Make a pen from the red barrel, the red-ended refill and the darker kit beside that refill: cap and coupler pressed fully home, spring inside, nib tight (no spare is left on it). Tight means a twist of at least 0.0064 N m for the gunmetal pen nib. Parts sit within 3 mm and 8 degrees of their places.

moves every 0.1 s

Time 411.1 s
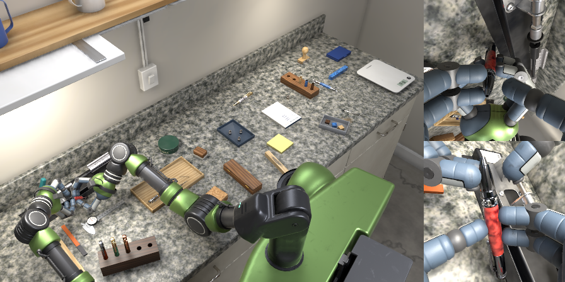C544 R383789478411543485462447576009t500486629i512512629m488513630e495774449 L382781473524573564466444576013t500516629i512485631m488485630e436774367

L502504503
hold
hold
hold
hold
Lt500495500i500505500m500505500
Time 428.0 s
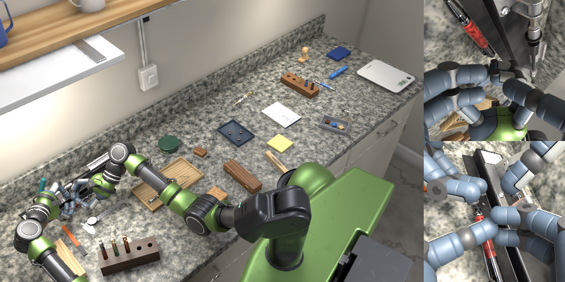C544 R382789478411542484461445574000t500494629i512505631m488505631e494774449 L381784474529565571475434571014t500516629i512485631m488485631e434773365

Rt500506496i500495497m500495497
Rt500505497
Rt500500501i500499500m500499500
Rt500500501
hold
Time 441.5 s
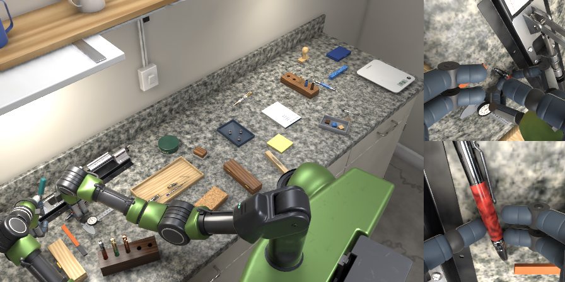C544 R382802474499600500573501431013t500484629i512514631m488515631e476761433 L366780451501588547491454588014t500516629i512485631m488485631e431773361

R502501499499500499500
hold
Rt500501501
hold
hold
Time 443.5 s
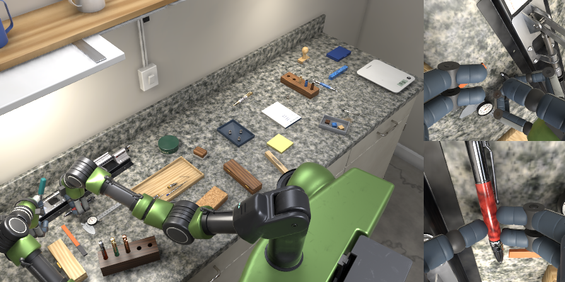C544 R383798473488598487573500432008t500486628i512510630m488512630e479764436 L367780451502588547490453588014t500516629i512485631m488485631e431773361

R509484500486497516500 L511498508506500490500
R510485500486497517500 L516497511509500486500
R511487499486497517500 L519497514511500483500
R511487499487498517500 L522497516512500481500
R512487500487498517500 L522497517512500480500
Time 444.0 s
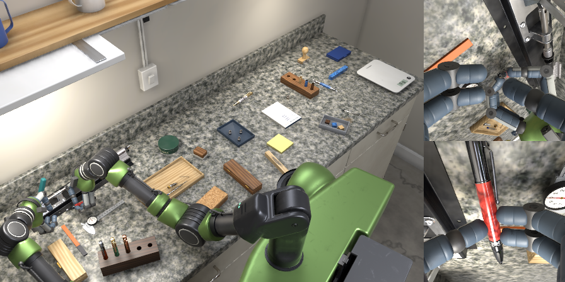C544 R386793473467589469575505434008t500486628i512510630m488512630e488774440 L373779456519580557480446582014t500516629i512485631m488485631e431774361

R512488500487498516500 L523497517512500480500
R511490500488498514500 L524499518512500480500
R510492500490498511500 L524502518511500482500
R507494500493499507500 L521503517509500486500
L516504513506500490500
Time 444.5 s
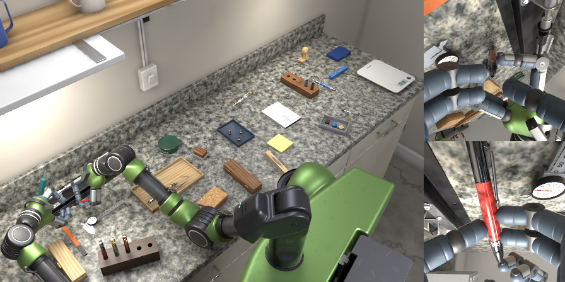C544 R389790473455578457576508435008t500486628i512510630m488512630e495780442 L382779464536564567466442574014t500516629i512485631m488485631e433776361

R502498500498500502500 L511503508
L506502504
hold
R501499499
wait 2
L502500502499500499500
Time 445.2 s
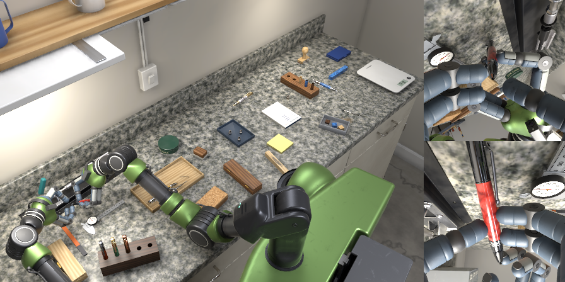C544 R389790473454577456575508435008t500486628i512510630m488512630e496780443 L384780465539562568464441573014t500516629i512485631m488485631e434777361

L503502505498500499500
L504504508497500498500
L505505510496499498500
L505506509497498498500
L505506509498498498500
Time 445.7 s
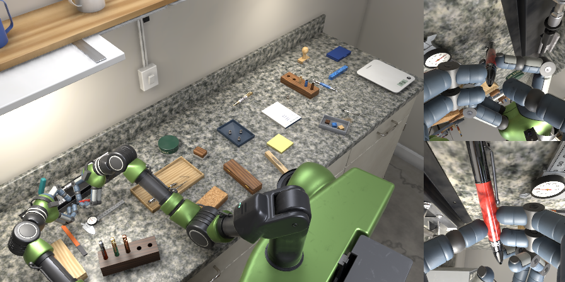C544 R389790473454577456575508435008t500486628i512510630m488512630e496780443 L385782468540563566463445575014t500516629i512485631m488485631e434775363

L505505507
L505504506
L504503504
L503502503
hold
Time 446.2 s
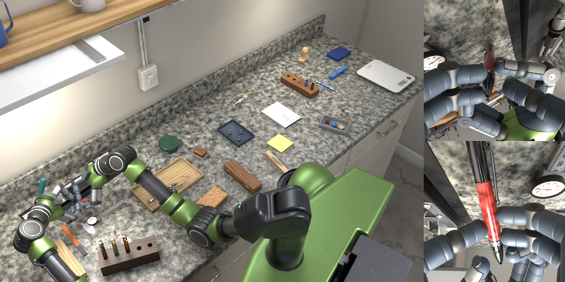C544 R389790473454577456575508435008t500486628i512510630m488512630e496780443 L386784471540564566461446575014t500516629i512485631m488485631e435775364

hold
hold
Lt500496500i500504500m500505500
Lt500495500i500505500
Lt500495500i500505500m500505500
Lt500495500i500505500m500505500
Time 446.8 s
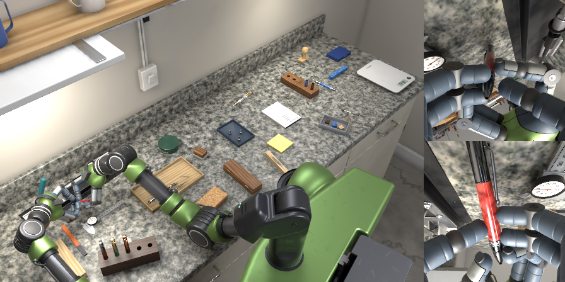C544 R389790473454577456575508435008t500486628i512510630m488512630e496780443 L387784471540564566461446575007t500512629i512488631m488489631e435775364

Lt500495500i500505500m500505500
Lt500495500i500503500m500506500
L501499500t500499499i500502499m500501499
Lt500498498i500502498m500501498
Lt500499498
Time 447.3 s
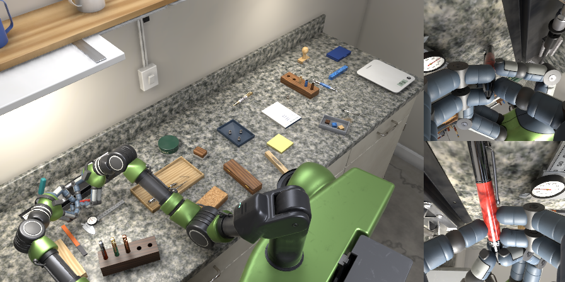C544 R389790473454577456575508435008t500486628i512510630m488511630e496780443 L387784471540564566461446575000t500508629i512492631m488493631e435775365

Lt500497499i500504499m500503499
L501499499
Li500503499
hold
Lt500498499i500502499
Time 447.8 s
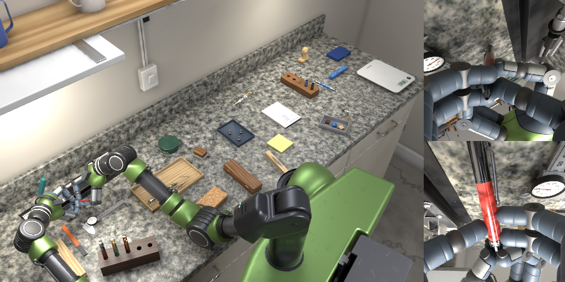C544 R389790473454577456575508435008t500486629i512510630m488511630e496780443 L387784471540564566461446575000t500507629i512494630m488494630e435775365

hold
L501499499500501501500
Ri500497499m500496498 L502499499503504505500
L502498499506509510500
L502498499508512513500
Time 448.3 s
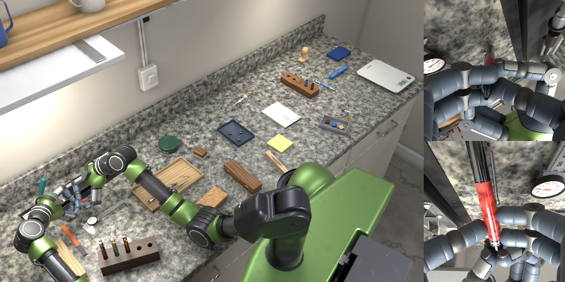C544 R389790473454577456575508435008t500486629i512510630m488511630e496780443 L387784471539564566466443575000t500506629i512495630m488495630e435775365

L502498499509514515500
L502499499509515516500
L502499499509516516500
L502498499510516516500
L503498499509515515500
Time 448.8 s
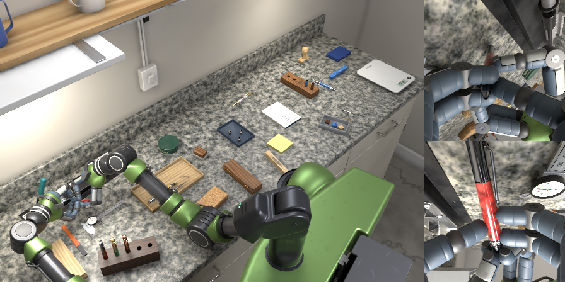C544 R389790473454577456575508435008t500486629i512510631m488511630e496780443 L387784471539564566494430571000t500506629i512495630m488495630e432771366

L503498499507511511500
L502498499
L502499499502503503500
hold
hold
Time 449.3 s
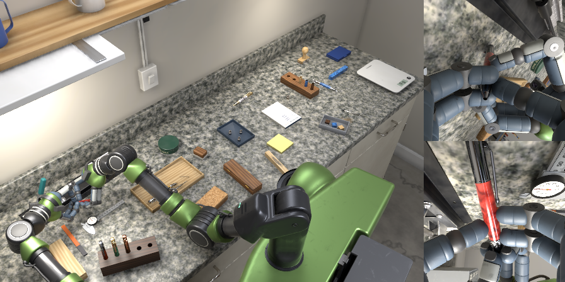C544 R389790473454577456575508435008t500486628i512510631m488511630e496780443 L387784471540563566508426566000t500506629i512495630m488495630e430768366

hold
hold
Rt500501500i500498499m500498499
Rt500500501i500499500m500499500
Rt500498500i500502500m500502500
Rt500497500i500503500m500503500
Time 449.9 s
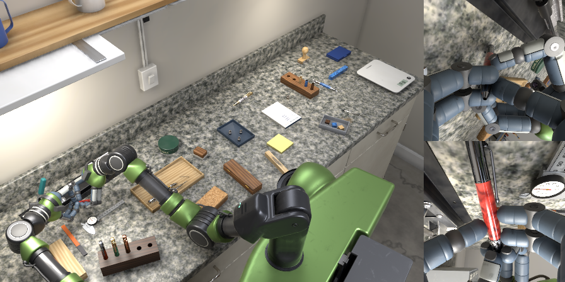C544 R389790473454577456575508435010t500485629i512511631m488513630e496780443 L387784471540563566508426566000t500506629i512495630m488495630e430768366

hold
hold
Rt500501500i500504500m500502500
Rt500500501
R500500499
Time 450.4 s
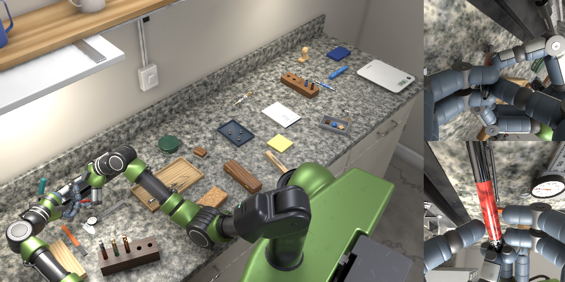C544 R389790473454577456575508435016t500483629i512516631m488516630e496780443 L387784471540563566508426566000t500506629i512495630m488495630e430768367

R500501498t500499500
R499502498
hold
hold
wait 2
Rt500504500i500494499m500496500
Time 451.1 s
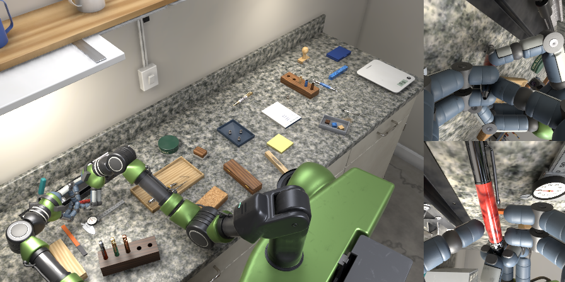C544 R388790473454577456575508435017t500482629i512517631m488516630e496780442 L387784471540563566508426566000t500506629i512495630m488495630e430768367

R502499499
Rt500504500m500496500
Rt500499500i500495500m500500501
Rt500502499i500499500m500499500
R501499499t500504497i500498498m500498498
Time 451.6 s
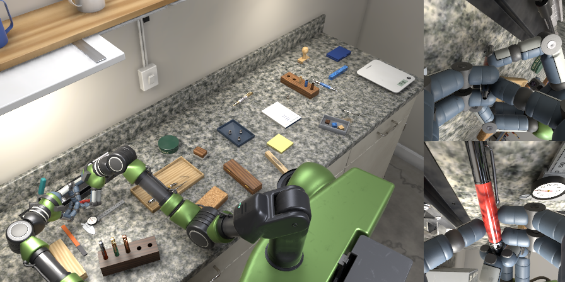C544 R389790473454577456575508435011t500484630i512511631m488513631e496780442 L387784471540563566508426566000t500506629i512495630m488495630e430768367

Rt500507497i500498498m500496498
hold
Ri500496498
hold
hold
L501499499502504504500
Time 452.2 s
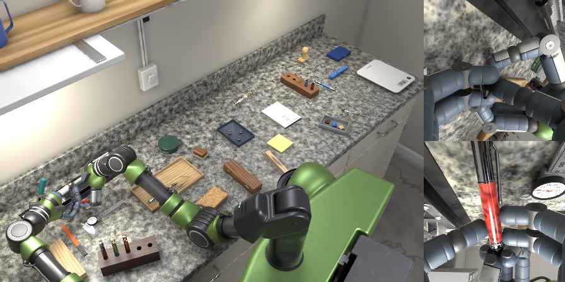C544 R389790472454577456575508435009t500487629i512512630m488513630e496780442 L387784471540563566508426566000t500506629i512495630m488495630e430768366

R501499499 L502499499505508509500
L502498498507511512500
L502498498508513513500
L502498498508513514500
L502498498508513514500
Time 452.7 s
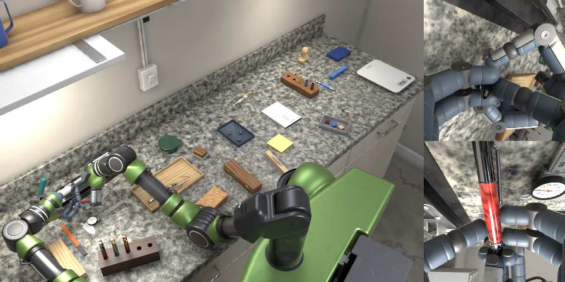C544 R389790472454577456575508435009t500487629i512512630m488513631e496781442 L388784471540564566526423558000t500506629i512495630m488495630e428763368

L503499498508513514500
L503499498508513514500
L503499498506510510500
hold
L502498498
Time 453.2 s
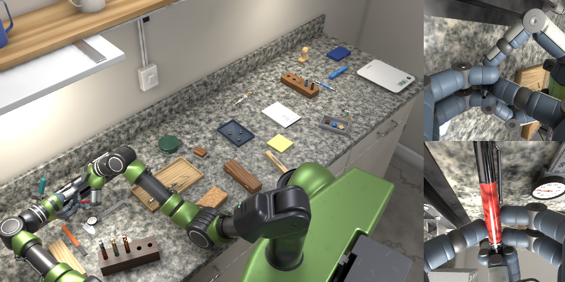C544 R389790472454577456575508435009t500487629i512512630m488513631e496781442 L388784471540563566546424545000t500506629i512495630m488496630e425755370

hold
hold
hold
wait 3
L503498497
hold
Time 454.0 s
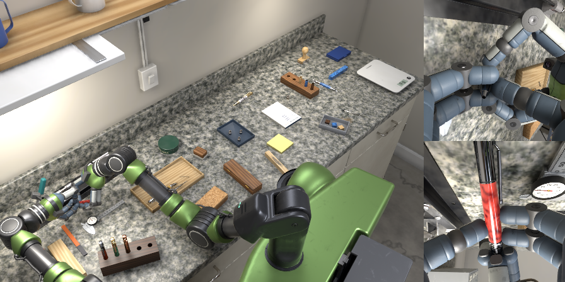C544 R389790472454577456575508435009t500487629i512512630m488513631e496781442 L388784471540563566547424545000t500506629i512495630m488496630e424755371

hold
hold
hold
L501498497
L501497497
L500496495
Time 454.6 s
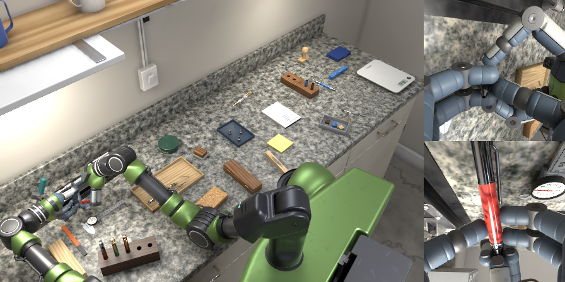C544 R389790472454577456575508435009t500487629i512512630m488513631e496781442 L388784470540563566547424545000t500506629i512495630m488496630e425756370

L499495494
L499494493
L498493493
L498493492
L498492492
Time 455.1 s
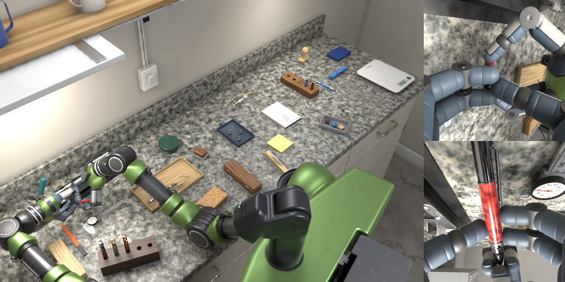C544 R389790472454577456575508435009t500487629i512512630m488513631e496781442 L386781468540563566547424545000t500505628i512495630m488496630e424756369

L498492492
L499492492t500498499
L499494494
hold
Lm500501500
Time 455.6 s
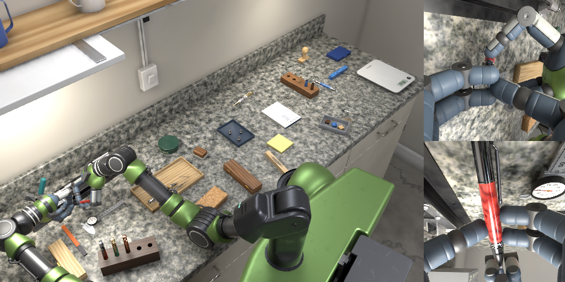C544 R389790472454577456575508435009t500487629i512512630m488513631e496781442 L385780466540563566547424545000t500505628i512495630m488495630e424757368

Lt500499500
Rt500504498i500495497
hold
Li500501500
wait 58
L502499499498497497500t500500499m500500499
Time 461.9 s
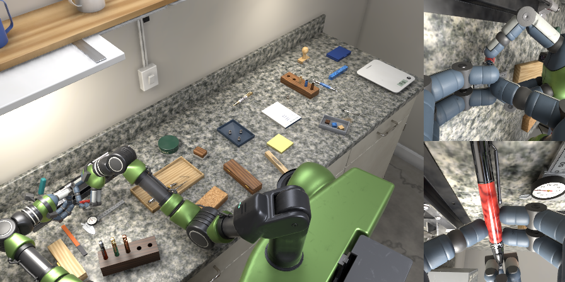C544 R389790472454577456575508435009t500487629i512512630m488513631e496781442 L385780466540563566547424545000t500505629i512495630m488496630e424757368

L502499499496494493500t500504500i500496500m500496500
L501499499493491489500t500509500i500492500m500491500
L501498499491488486500t500510501i500490500m500490501
L500499499490486484500
L500499499490485483500
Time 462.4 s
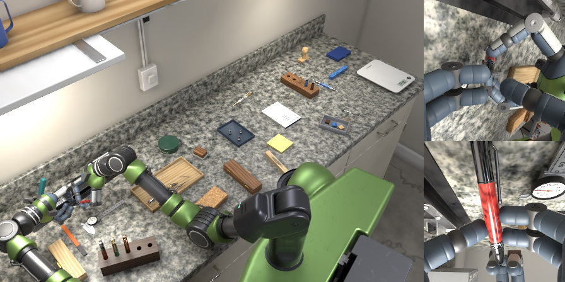C544 R389790472454577456575508435009t500487629i512512630m488513631e496781442 L385780466541564565531423556011t500515629i512487630m488486631e426762366

L500500499490485483500m500499500
L501499499490485483500
L501500499490484483500
L501500500490484484500
L501501500490484484500
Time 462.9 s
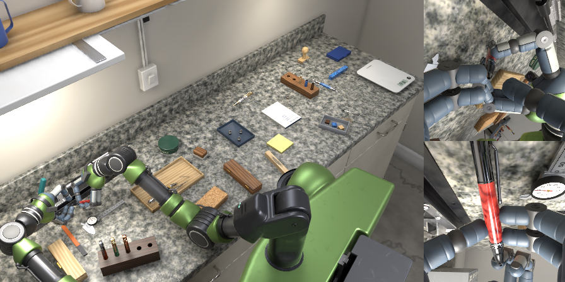C544 R389790472454577456575508435009t500487629i512512630m488513631e496781442 L385780466542564564503428569014t500516630i512485630m488485631e429769364

L501500500490484484500
L502501500490483484500
L501500500490483484500
L501500500491485485500
L501499500493488488500
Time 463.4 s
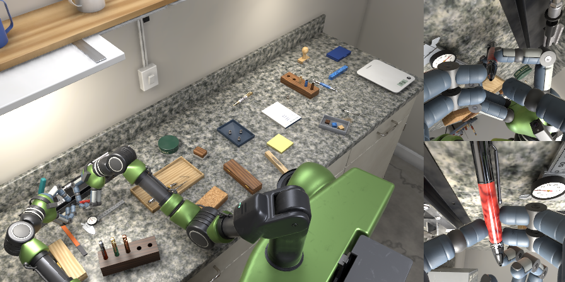C544 R389790472454577456575508435009t500487629i512512630m488513631e496781442 L385781467542564564470443576014t500516630i512485630m488485631e432773363

L501499500495492492500
hold
hold
hold
hold
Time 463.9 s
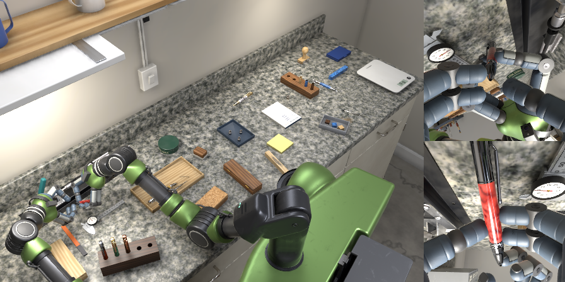C544 R389790472454577456575508435009t500487629i512512630m488513631e496781442 L385781467542564564461448576014t500516630i512485630m488485631e433774363

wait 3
L500500499
hold
hold
L501499500
hold
hold
L502501501
L503503503
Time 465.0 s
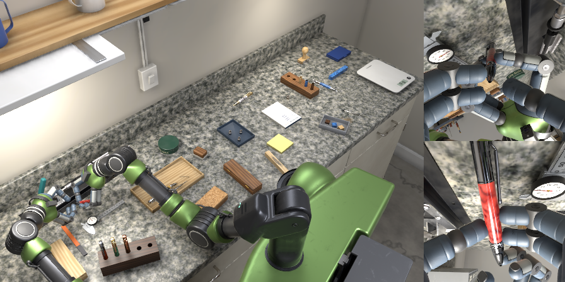C544 R389790472454577456575508435009t500487629i512512630m488513631e496781442 L385781467542564564461448576014t500516630i512485630m488485631e433774363

L505505506
L506507507
L506506507
L505505506
L505504505
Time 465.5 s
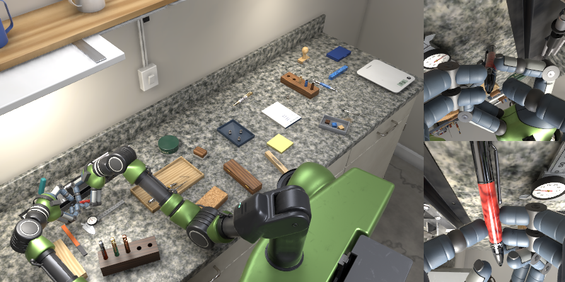C544 R389790472454577456575508435009t500487629i512512630m488513631e496781442 L386784470542564564461448576014t500516630i512485630m488485631e434774364

L504503504
L503503503
L503502502
hold
hold
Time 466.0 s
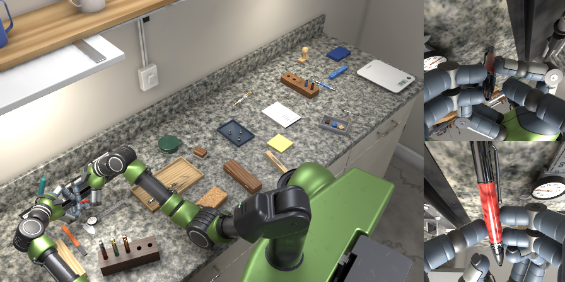C544 R389790472454577456575508435009t500487629i512512630m488513631e496781442 L387785471542564564461448576014t500516630i512485630m488485631e435774365

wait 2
Lt500495500i500505500m500505500
hold
Lt500495500m500505500
Lt500495500i500505500m500505500
Lt500495500i500505500m500505500
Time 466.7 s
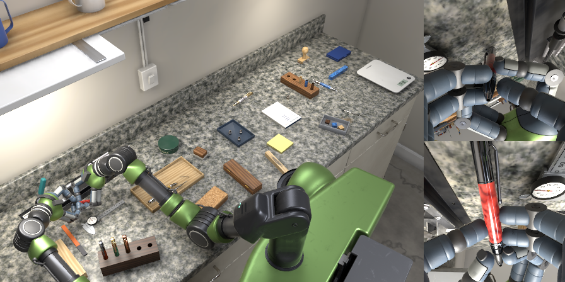C544 R389790472454577456575508435009t500487629i512512630m488513631e496781442 L387785471542564564461448576003t500510630i512490631m488491631e435774365

L501499500t500495500i500505500m500505500
Lt500499499i500500499m500501499
Lt500498498i500501499m500502498
Lt500497497i500501498
Li500502499m500503498
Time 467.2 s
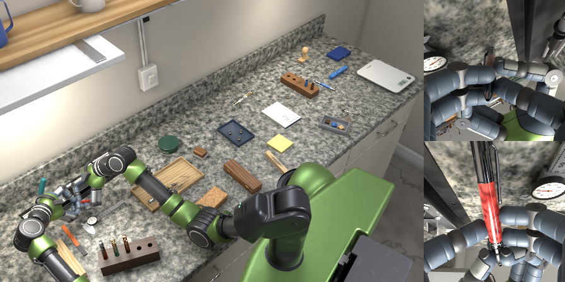C544 R389790473454577456575508435009t500487629i512512630m488513631e496781442 L387785471542564564461448576000t500508629i512492630m488492631e435774365

hold
hold
L501499499504504505500
L502499499507509510500
L502499499510514514500
L502498499510516516500
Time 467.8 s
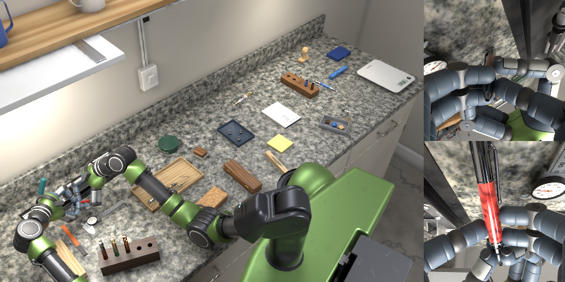C544 R389790472454577456575508435009t500487629i512512630m488513631e496781442 L387785471542564565471442576000t500508629i512492630m488493630e434773365

L502498499511516516500
L502498499511515516500
L502498499508511512500
L502498500505507507500
hold
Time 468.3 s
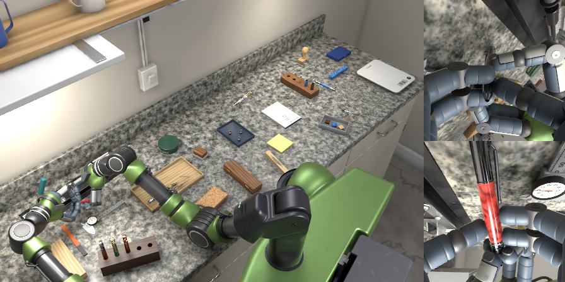C544 R389790472454577456575508435009t500487629i512512630m488513631e496781442 L388785471541563565496430571000t500507629i512492630m488494630e431769366

hold
L501499499
hold
hold
hold
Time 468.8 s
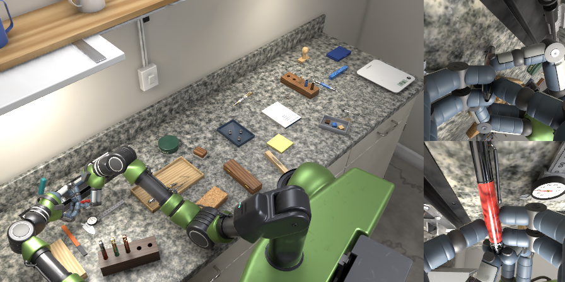C544 R389790472454577456575508435009t500487629i512512630m488513631e496781442 L388785471542563565497429570000t500507629i512492630m488494630e431769366

L501499498
L500498497
L500497496
L499495495
L498494494
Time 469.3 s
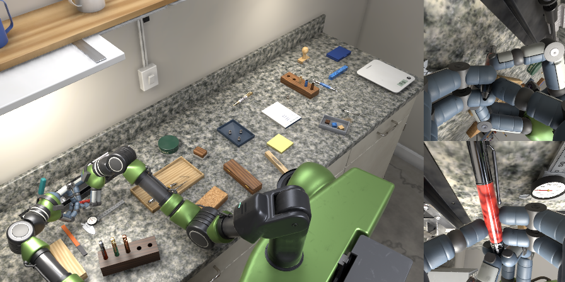C544 R389790472454577456576508435009t500487629i512512630m488513631e496781442 L387784471542563565497429570000t500506628i512493630m488494629e431769366

L497493493
L497493492m500501500
L497493492i500501500
L497493492t500499500
L497493493
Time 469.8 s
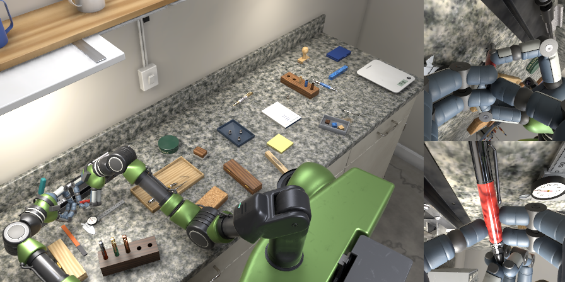C544 R389790472454577456575508435009t500487629i512512630m488513631e496781442 L386782468542563565497429570000t500506628i512494630m488495630e430769365

L499494495m500501500
L500496497t500499500i500501500
hold
hold
L500496496
L498494494t500503500i500497500m500497500
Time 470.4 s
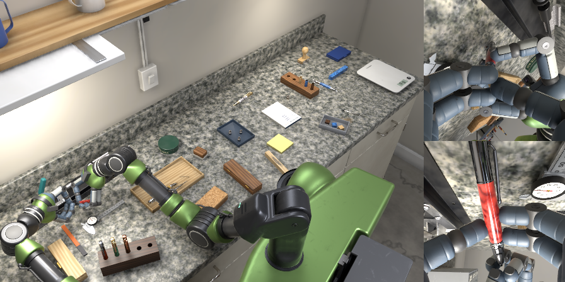C544 R389790472454577456575508435009t500487629i512512630m488513631e496781442 L385781467542563565497429570000t500505628i512494630m488495630e429769364

L495490489499499501500t500512501i500489501m500488501
L491487484497498502500t500516501i500484501m500483501
R501497499 L488486480495495505500t500515501i500486501m500485501
R501496500501500499500 L487487477492492507500i500491500m500491500
R502495501503501498500 L486489477489490510500
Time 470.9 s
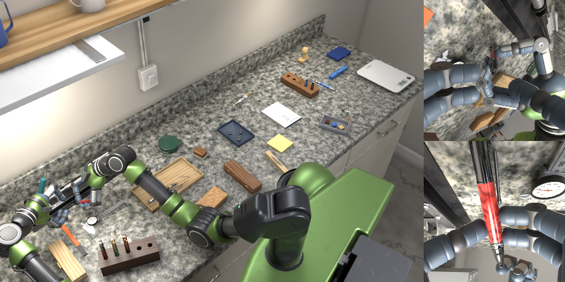C544 R389790472454577456575508435009t500487629i512512630m488513631e496780442 L381777462537568564497432573026t500522630i512479631m488479631e429771362

R503495502505501495500 L486490477487488511500t500502500
R504498504507502492500 L485491477486487512500
R505501506509502490500 L485491476486487513500
R506504507511502488500 L485491477487487513500
R506506508512503487500 L486491478487488512500
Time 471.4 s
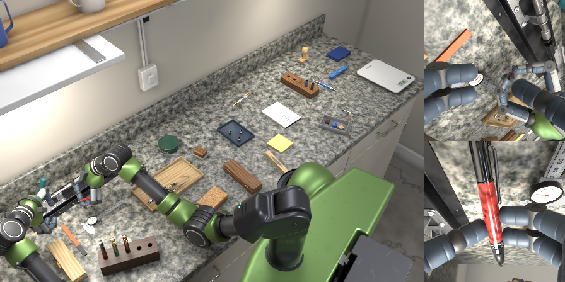C544 R390790474461585465575507434009t500487629i512512630m488513631e493778442 L374774453515582555494445583030t500524630i512477631m488477631e430774360

R506506508512503486500 L489493482489490510500
R506506507512503486500 L492495487492492507500
R507506508512503486500 L495497492
R506507507512503486500
R506506508513503486500 L500498498499499501500
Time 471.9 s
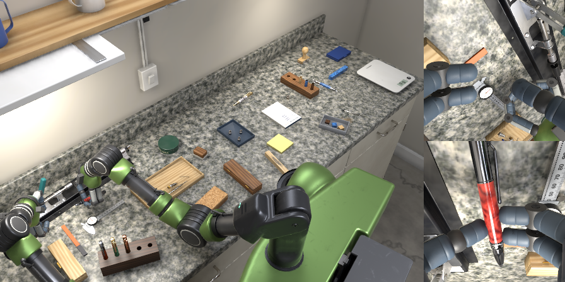C544 R392793478477595480573503432009t500487629i512512630m488513631e489774440 L370772448502588547490453588030t500524630i512477631m488477631e431774360

R506507508513503485500
R506507508513503486500
R506507507512503487500
R506508506510502489500
R504508504508502491500
